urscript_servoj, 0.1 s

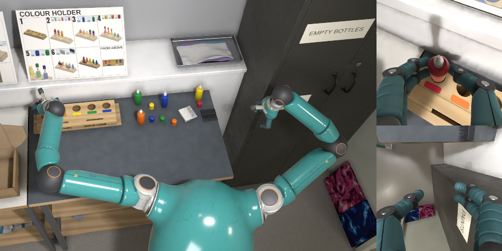R joints 139 85 -57 113 113 -108 54, 451 -220 222, 25 6 -97, 94 22 25, 53, tips 0 -36 145, 12 34 147, -12 34 147. L joints 107 127 -81 96 -104 47 -43, 515 697 94, 58 45 -69, 61 -80 -1, 27, tips 0 22 145, 12 -22 146, -12 -23 147. Torso joints 271. Base. Camera -494 200 1526, 56 -8 -83, 3 -99 11
servoj([2.4333, 1.4789, -0.9864, 1.9731, 1.9789, -1.8859, 0.9356]) # right
rq_move(149) # right
set_thumb([0.000, -0.036, 0.145]) # right
set_index([0.012, 0.034, 0.147]) # right
set_middle([-0.012, 0.034, 0.147]) # right
servoj([1.8626, 2.2094, -1.4066, 1.6836, -1.8068, 0.8281, -0.7545]) # left
rq_move(200) # left
set_thumb([0.000, 0.022, 0.145]) # left
set_index([0.012, -0.022, 0.146]) # left
set_middle([-0.012, -0.023, 0.147]) # left
set_torso([0.271])
set_base([0.000, 0.000, 0.0000])

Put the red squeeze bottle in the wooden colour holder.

rq_move(147) # right
set_thumb([0.000, -0.035, 0.145]) # right
servoj([1.8571, 2.2091, -1.4130, 1.6866, -1.8124, 0.8173, -0.7463]) # left
rq_move(230) # left
set_thumb([0.000, 0.013, 0.142]) # left
set_index([0.012, -0.015, 0.144]) # left
set_middle([-0.012, -0.014, 0.144]) # left
